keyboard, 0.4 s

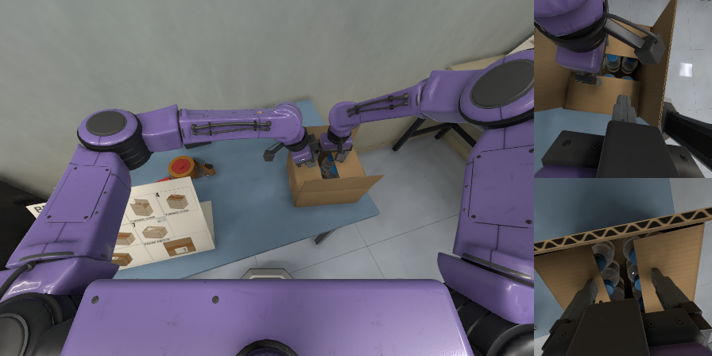R 224 614 433, 1 100 0, 100 -1 8, 94. L 139 528 358, 47 88 4, 8 1 -100, 0. Base. Head 0 60. Camera 758, 0 87 50, 100 0 0

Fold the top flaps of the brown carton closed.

L> d14 r13 s50 j1
